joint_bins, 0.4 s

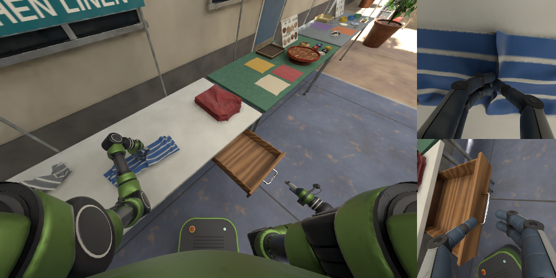R joints 76 -8 98 74 -110 54, 340 -465 821, 68 8 -73, -44 -76 -48, 32, tips 0 -25 145, 12 23 147, -12 24 146. L joints 32 16 85 37 -95 101, 527 431 814, -3 3 -100, 62 -79 -4, 0, tips 0 18 142, 12 6 143, -12 7 143. Torso joints 625. Base. Head 0 55. Camera 105 0 1620, 57 0 -82, 0 -100 0

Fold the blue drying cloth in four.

128 128 128 128 128 128 65 128 128 128 128 128 128 128 128 128 129 131 145 131 111 141 0 128 128 128 128 128 128 128 128 128 128 128 128 128 128 128
